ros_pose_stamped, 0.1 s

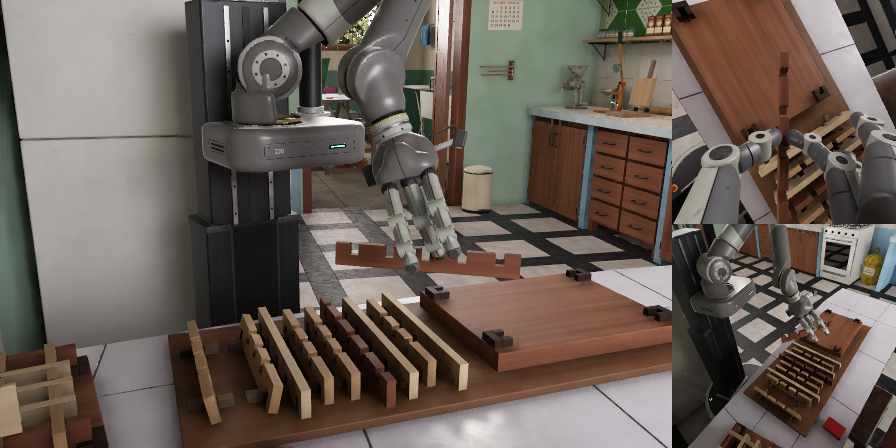R 497 69 142, 41 18 -90, 69 -70 17, 5, tips 0 -15 174, 30 94 176, 0 13 177, -30 94 176. Base. Camera 1189 -522 415, -83 50 -26, 51 86 0
pose: {position: {x: 0.4975, y: 0.0686, z: 0.1419}, orientation: {x: -0.894, y: -0.386, z: -0.227, w: 0.000}}
gripper: {position: 0.0048}
thumb: {thumb_x: 0.0000, thumb_y: -0.0150, thumb_z: 0.1744}
index: {index_x: 0.0303, index_y: 0.0945, index_z: 0.1761}
middle: {middle_x: 0.0000, middle_y: 0.0131, middle_z: 0.1768}
ring: {ring_x: -0.0303, ring_y: 0.0945, ring_z: 0.1761}
base: {forward: 0.0000, left: 0.0000, turn_left: 0.000}

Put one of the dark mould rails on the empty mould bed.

pose: {position: {x: 0.4969, y: 0.1195, z: 0.1428}, orientation: {x: -0.864, y: -0.452, z: -0.223, w: 0.014}}
gripper: {position: 0.0000}
thumb: {thumb_x: 0.0000, thumb_y: 0.0114, thumb_z: 0.1598}
index: {index_x: 0.0303, index_y: 0.0949, index_z: 0.1759}
middle: {middle_x: 0.0000, middle_y: -0.0278, middle_z: 0.1510}
ring: {ring_x: -0.0303, ring_y: 0.0949, ring_z: 0.1759}
base: {forward: 0.0002, left: 0.0000, turn_left: 0.000}
